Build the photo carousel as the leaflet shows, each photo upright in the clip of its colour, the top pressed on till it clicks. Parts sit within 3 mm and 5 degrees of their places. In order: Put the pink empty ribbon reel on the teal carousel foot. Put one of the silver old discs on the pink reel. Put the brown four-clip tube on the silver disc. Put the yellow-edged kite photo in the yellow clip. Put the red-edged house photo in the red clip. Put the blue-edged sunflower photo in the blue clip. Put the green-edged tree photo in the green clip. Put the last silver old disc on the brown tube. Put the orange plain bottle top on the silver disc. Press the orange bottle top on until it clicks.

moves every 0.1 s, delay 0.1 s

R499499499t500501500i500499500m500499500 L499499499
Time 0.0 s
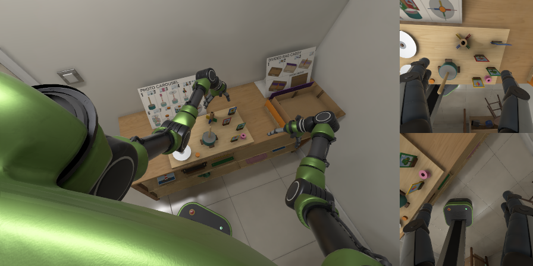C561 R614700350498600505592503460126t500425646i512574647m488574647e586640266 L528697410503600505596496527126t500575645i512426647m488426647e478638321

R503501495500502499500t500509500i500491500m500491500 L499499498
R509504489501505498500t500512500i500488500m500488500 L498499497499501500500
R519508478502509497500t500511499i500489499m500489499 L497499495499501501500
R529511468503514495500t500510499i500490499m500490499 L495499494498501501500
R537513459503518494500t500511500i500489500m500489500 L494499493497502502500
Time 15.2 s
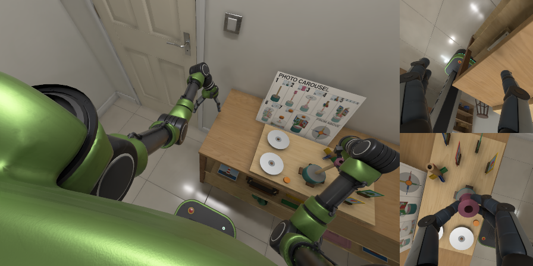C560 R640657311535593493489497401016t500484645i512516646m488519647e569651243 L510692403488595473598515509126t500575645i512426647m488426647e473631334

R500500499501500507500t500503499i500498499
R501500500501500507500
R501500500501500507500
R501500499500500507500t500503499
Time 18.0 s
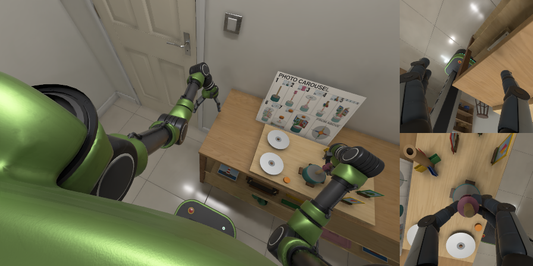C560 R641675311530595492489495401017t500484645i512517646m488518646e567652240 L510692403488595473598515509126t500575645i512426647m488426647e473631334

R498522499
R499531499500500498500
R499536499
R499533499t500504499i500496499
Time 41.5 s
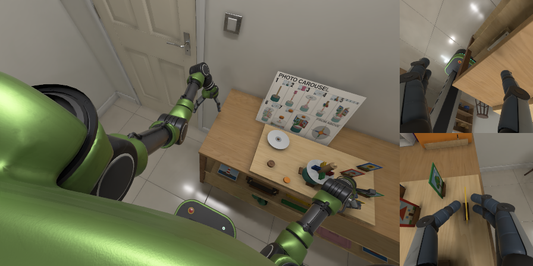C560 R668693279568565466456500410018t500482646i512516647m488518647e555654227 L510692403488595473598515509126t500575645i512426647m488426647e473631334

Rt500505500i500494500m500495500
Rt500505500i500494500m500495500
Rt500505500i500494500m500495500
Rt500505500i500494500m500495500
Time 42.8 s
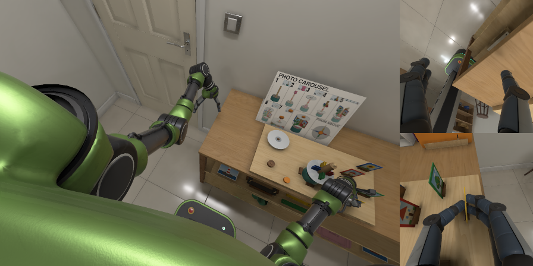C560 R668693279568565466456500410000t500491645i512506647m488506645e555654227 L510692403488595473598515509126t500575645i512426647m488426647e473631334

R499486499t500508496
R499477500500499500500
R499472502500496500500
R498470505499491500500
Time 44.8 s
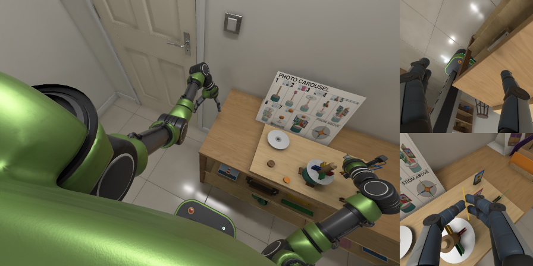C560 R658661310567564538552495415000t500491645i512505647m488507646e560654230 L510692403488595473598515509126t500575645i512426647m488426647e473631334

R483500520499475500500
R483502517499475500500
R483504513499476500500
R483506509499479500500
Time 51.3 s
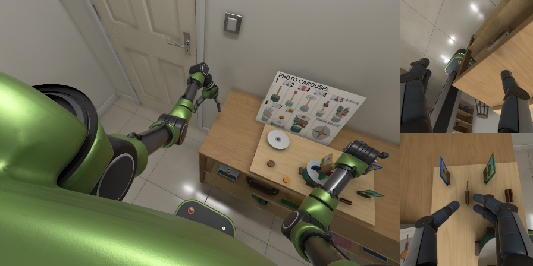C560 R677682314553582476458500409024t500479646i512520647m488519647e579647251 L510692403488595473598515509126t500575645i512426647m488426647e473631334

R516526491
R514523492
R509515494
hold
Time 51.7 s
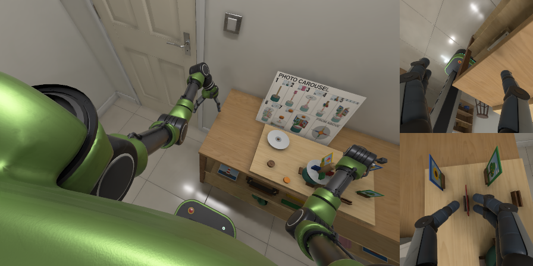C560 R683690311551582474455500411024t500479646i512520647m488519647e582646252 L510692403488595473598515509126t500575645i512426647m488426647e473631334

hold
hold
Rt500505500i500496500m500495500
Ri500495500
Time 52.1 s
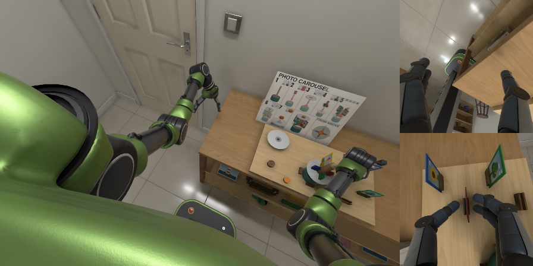C560 R684692311551582474455500411024t500479646i512520647m488519647e582645252 L510692403488595473598515509126t500575645i512426647m488426647e473631334

Rt500506500i500495500m500494500
Rt500506500i500495500m500494500
Rt500505500i500495500m500494500
Rt500506500i500495500m500494500
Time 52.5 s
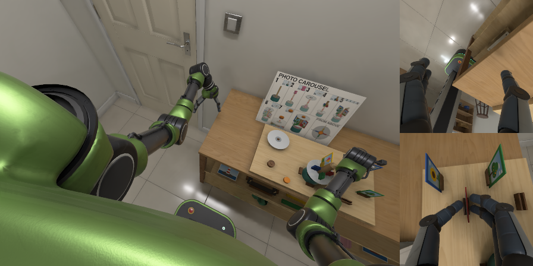C560 R684692311551582474455500411010t500486646i512514647m488512647e582645252 L510692403488595473598515509126t500575645i512426647m488426647e473631334

Rt500506500i500495500m500494500
Rt500506500i500495500m500494500
Ri500495500
Rt500502499i500499500m500497499
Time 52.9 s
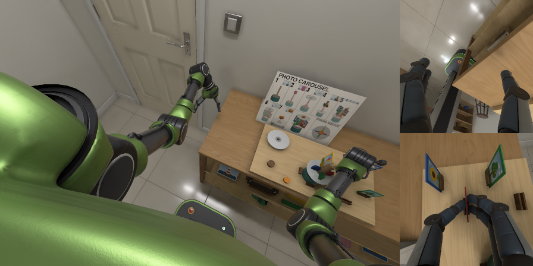C560 R684692311552582474455500411000t500492646i512508647m488507648e582645252 L510692403488595473598515509126t500575645i512426647m488426647e473631334

R500498499t500505497i500497498m500495497
R500491499t500509495i500495497m500493496
R499481499t500510495i500494497m500492496
R494469499t500509496
R487461498499501500500
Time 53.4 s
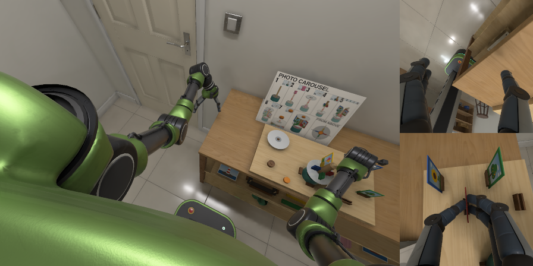C560 R684690311551582474455500411000t500493645i512508646m488507647e582645252 L510692403488595473598515509126t500575645i512426647m488426647e473631334

R475455497498501501500
R463452496
R453452493497501502500
R446455491
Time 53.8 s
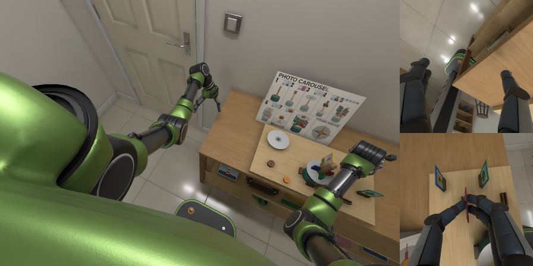C560 R678677310551582473455499411000t500493645i512508646m488507647e579647251 L510692403488595473598515509126t500575645i512426647m488426647e473631334

R444463489496501502500
R445473488496501502500
R454487488
R466498489497502501500
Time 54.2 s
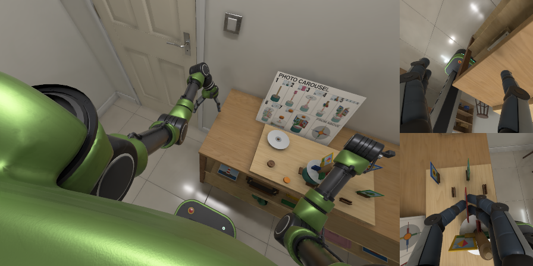C560 R660664307549582470455495411000t500493645i512508646m488507647e572650247 L510692403488595473598515509126t500575645i512426647m488426647e473631334

R480503493
R491502496
hold
R499500499500500501500
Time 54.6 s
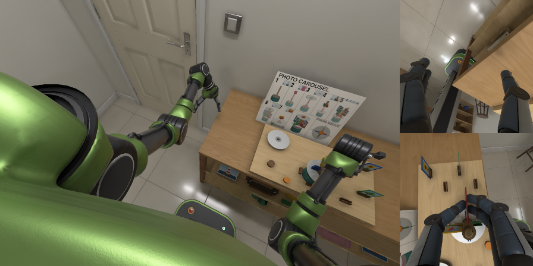C560 R652663305548581467453493412000t500493645i512508646m488507647e568651245 L510692403488595473598515509126t500575645i512426647m488426647e473631334

hold
hold
hold
R497502500499498500500
R496504502499497501500
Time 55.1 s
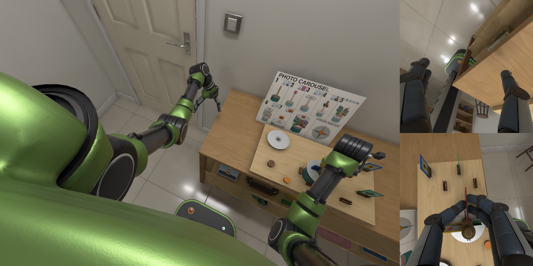C560 R651663305548582467453492412000t500493645i512508646m488507647e568651245 L510692403488595473598515509126t500575645i512426647m488426647e473631334

R495510502
R497513501
R498517500
R500517499
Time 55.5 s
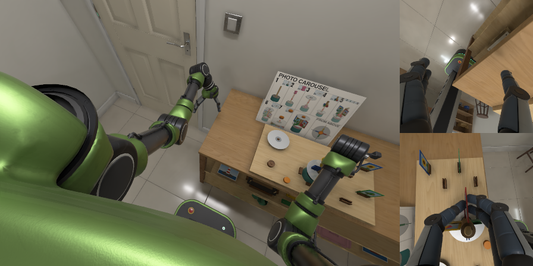C560 R650666306548582468456491411000t500493645i512508646m488507647e567651244 L510692403488595473598515509126t500575645i512426647m488426647e473631334

R500517499
R500515499
R499511499
hold
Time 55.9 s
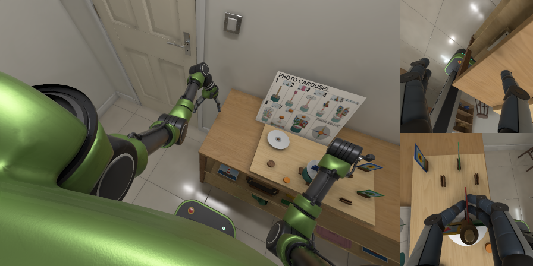C560 R650672306548582468456491411000t500493645i512508646m488507647e566652242 L510692403488595473598515509126t500575645i512426647m488426647e473631334

hold
hold
hold
Rt500507497m500493497
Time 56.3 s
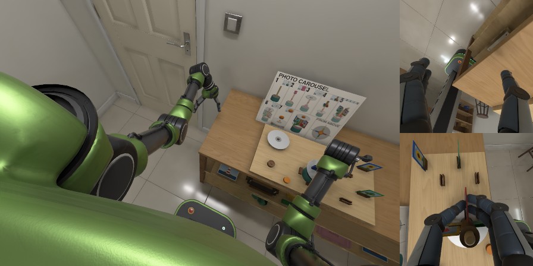C560 R650673306548582468456491411000t500493645i512508646m488507647e566652242 L510692403488595473598515509126t500575645i512426647m488426647e473631334

Rt500503499i500498499m500497499
R500499499t500499500i500501500m500501500
Rt500498500i500502500m500502500
Rt500497500i500503500m500503500
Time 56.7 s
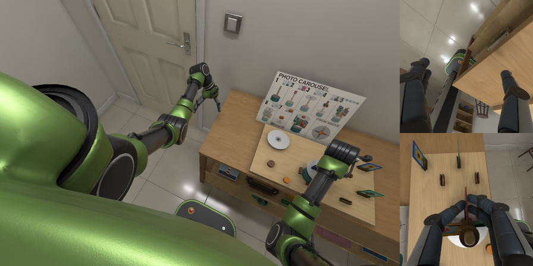C560 R650673306548582468456491411000t500491646i512509647m488508647e566652242 L510692403488595473598515509126t500575645i512426647m488426647e473631334

Rt500496500i500504500m500504500
Rt500490500i500510500m500511500
Rt500490500
hold
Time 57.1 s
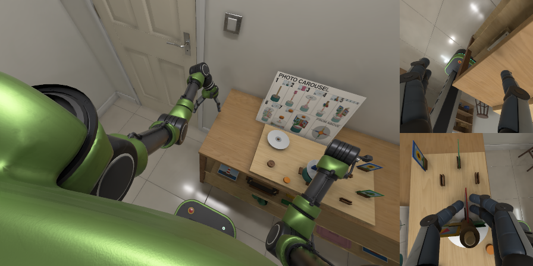C560 R650673306548582468456491411014t500484646i512516647m488515647e566652242 L510692403488595473598515509126t500575645i512426647m488426647e473631334

hold
hold
R500492499
R500483499
R501473499
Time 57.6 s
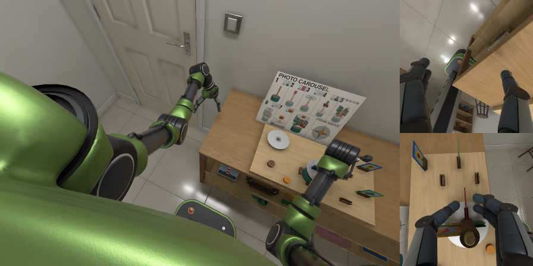C560 R650673306548582468456491411023t500479646i512520647m488520647e566652242 L510692403488595473598515509126t500575645i512426647m488426647e473631334

R503467498
R514469497501500499500
R528476495
R545488496502500499500
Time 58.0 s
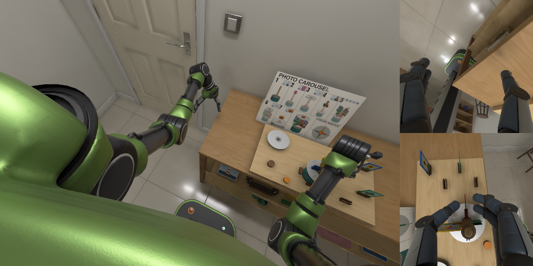C560 R652664306548582468456491411023t500479646i512520647m488520647e568651245 L510692403488595473598515509126t500575645i512426647m488426647e473631334

R557498498502500499500
R564508504503500499500
R565515510503500498500
R562521517
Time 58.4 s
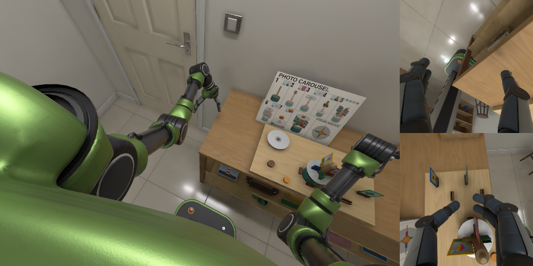C560 R668662305549582470455493411023t500479646i512520647m488520647e577648249 L510692403488595473598515509126t500575645i512426647m488426647e473631334

R559525523503500498500
R555529528503499498500
R550533532503499498500
R544537528503499498500
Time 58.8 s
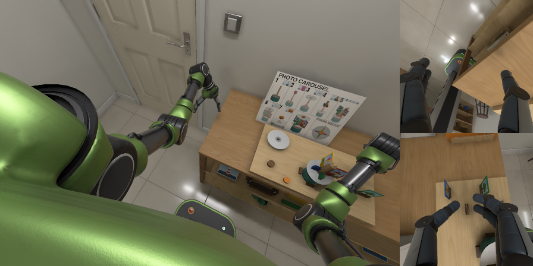C560 R689670312550582472455496411023t500479646i512520647m488520647e589641256 L510692403488595473598515509126t500575645i512426647m488426647e473631334

R538539521
R530538510
R524535501502499499500
R518530495
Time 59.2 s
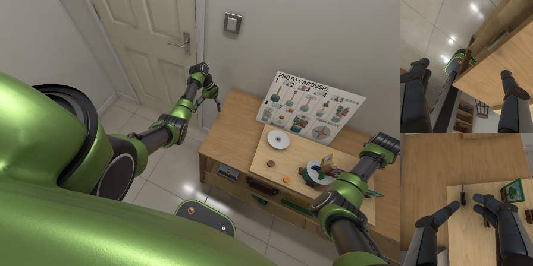C560 R703682319551582473455498411023t500479646i512520647m488520647e599633263 L510692403488595473598515509126t500575645i512426647m488426647e473631334

R514525492
R509516494
hold
hold
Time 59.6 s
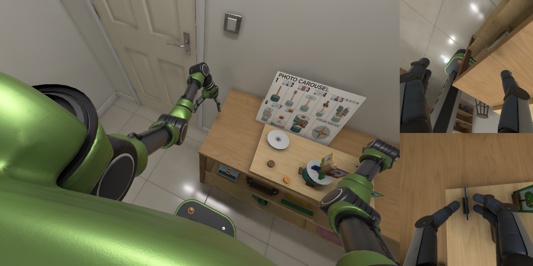C560 R708691318551582474456500410023t500479646i512520647m488520647e604629264 L510692403488595473598515509126t500575645i512426647m488426647e473631334

R499500499
hold
hold
Rt500505500i500495500m500494500
hold
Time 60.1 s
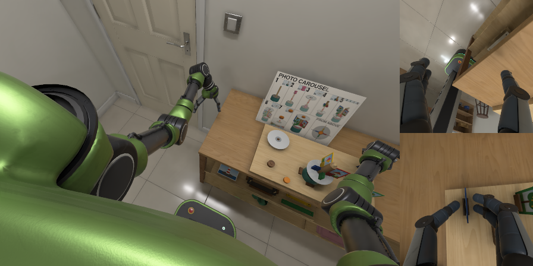C560 R709692318552582475456500410023t500479646i512520647m488520647e604628264 L510692403488595473598515509126t500575645i512426647m488426647e473631334

Rt500505500i500495500m500494499
Rt500505500i500495500m500494499
Rt500505500i500495500m500494500
Rt500505500i500495500m500495500
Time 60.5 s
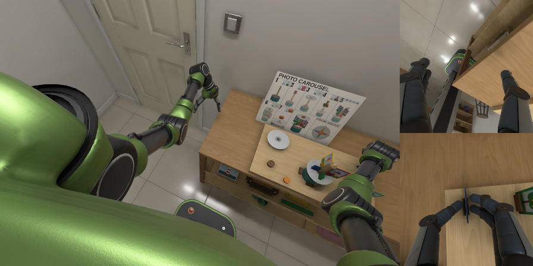C560 R709692318552582475456500410009t500486646i512514647m488512646e604628264 L510692403488595473598515509126t500575645i512426647m488426647e473631334

Rt500505500i500495500m500495500
Rt500505500i500495500m500494500
Rt500505500i500495500m500496500
Rt500502499i500499499m500498499
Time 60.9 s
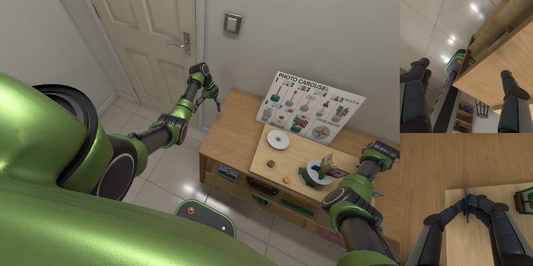C560 R709692318552582475456500410000t500491646i512508647m488507647e604628264 L510692403488595473598515509126t500575645i512426647m488426647e473631334

R499496499t500505497i500497498m500496497
R499488499t500508496i500494497m500494497
R498478498t500508496m500493497
R493470494
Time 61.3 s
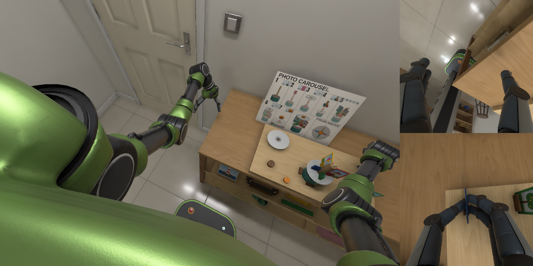C560 R709690318552582475456500410000t500492645i512508646m488507647e604629264 L510692403488595473598515509126t500575645i512426647m488426647e473631334

R485467487500501500500
R473466476
R462468468499501501500
R452470463
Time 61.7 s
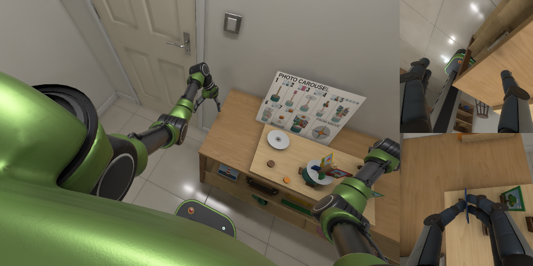C560 R703680313551582475456500410000t500492645i512508646m488507647e599634260 L510692403488595473598515509126t500575645i512426647m488426647e473631334

R447473462498501501500
R443476464
R441478466
R439479470498501501500
